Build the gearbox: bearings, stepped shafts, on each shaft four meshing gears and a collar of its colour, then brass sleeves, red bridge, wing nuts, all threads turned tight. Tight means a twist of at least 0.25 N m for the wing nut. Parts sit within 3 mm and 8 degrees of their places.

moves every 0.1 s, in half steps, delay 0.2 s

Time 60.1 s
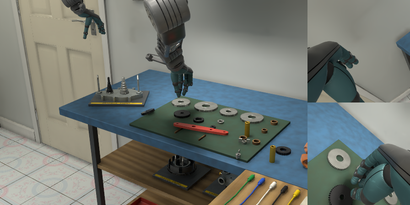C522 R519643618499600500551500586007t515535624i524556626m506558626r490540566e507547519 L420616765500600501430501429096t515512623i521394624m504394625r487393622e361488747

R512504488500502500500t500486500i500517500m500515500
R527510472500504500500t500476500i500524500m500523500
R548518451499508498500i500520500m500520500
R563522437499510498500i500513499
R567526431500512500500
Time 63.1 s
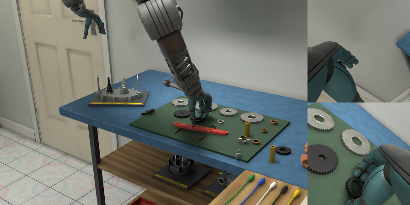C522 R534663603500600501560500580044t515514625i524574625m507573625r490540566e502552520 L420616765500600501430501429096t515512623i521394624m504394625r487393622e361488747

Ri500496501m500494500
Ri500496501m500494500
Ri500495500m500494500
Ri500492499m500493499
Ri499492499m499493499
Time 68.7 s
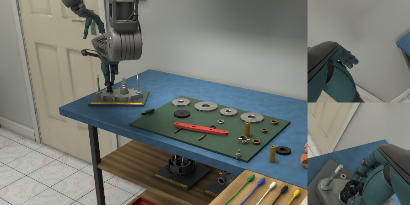C522 R445648674498600502512498599029t514518624i524562626m505562626r490543556e474580565 L420616765500600501430501429096t515512623i521394624m504394625r487393622e361488747

R500516500
R500516500e505500506
R500510500
hold
hold
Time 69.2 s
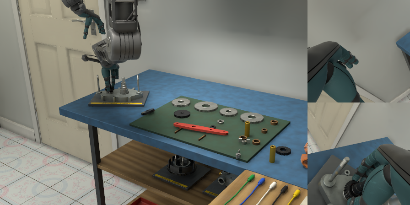C522 R445653674498600502512498599029t514518624i523562626m505562626r490543556e474581567 L420616765500600501430501429096t515512623i521394624m504394625r487393622e361488747

R500500500t501521496i499488496m500491496
Rt500507499i500496499m500497499
Rt500499500i500501500m500501500
Rt500497500i499504500m500503500
Rt500496500i499505500m500505500
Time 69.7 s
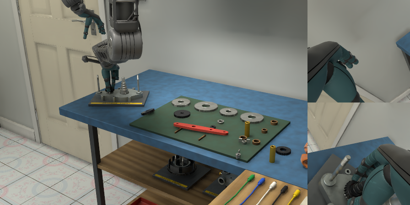C522 R445654674498600502512498599029t514518624i524562626m505562626r490543556e474581567 L420616765500600501430501429096t515512623i521394624m504394625r487393622e361488747

Rt501486499i500520499m500520499r500498504
Rt501477499i500530499m500530499r500497506
Rt501476499i500535499m501536500r500497507
Rr500499506
Rt500494499
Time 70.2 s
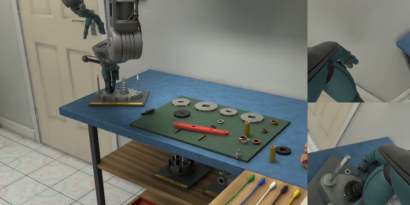C522 R445654674498600502512498599063t515503624i523582626m505581626r490541559e474581567 L420616765500600501430501429096t515512623i521394624m504394625r487393622e361488747

Ri500502499m500503499
Rr500500501
hold
hold
R500496500i501504499
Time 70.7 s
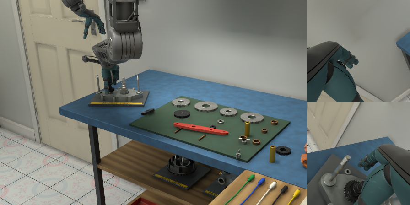C522 R445654674498600502512498599096t515488623i523602625m506605625r490540565e474581567 L420616765500600501430501429096t515512623i521394624m504394625r487393622e361488747

R500472500
R500442500
R497420499
R500410500
R500406500
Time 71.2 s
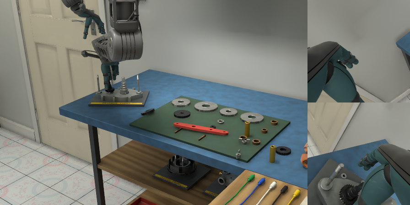C522 R445646674498600503512498599096t515488623i524605625m506606625r490540566e475580566 L420616765500600501430501429096t515512623i521394624m504394625r487393622e361488747

R508406498e510500493
R539422484500502500500e529496482
R578444469498504501500e552492464
R610478457497504499500e567484450
R620506454499504498500e574478445
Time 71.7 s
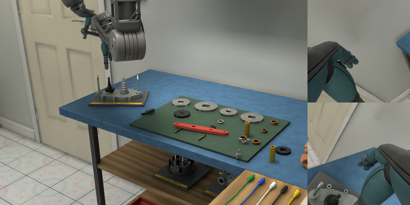C522 R449625672498600503513497599096t515488623i524605625m506606625r490540566e477580562 L420616765500600501430501429096t515512623i521394624m504394625r487393622e361488747

R622524453499504498500e575470444
R622528453500504500500e574464447
R622528453500504500500e572460450
R622528453499504498500e569458454
R620528454497504499500
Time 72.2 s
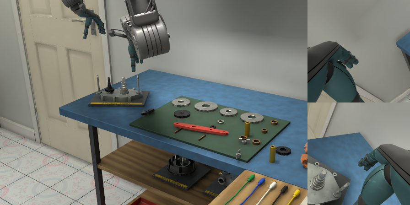C522 R476627662499600502516498599096t515488623i524605625m506606625r490540566e495574548 L420616765500600501430501429096t515512623i521394624m504394625r487393622e361488747

R620528454498504501500
R622528453500506500500
R621528451
R619530452499504498500
R622528453497504499500
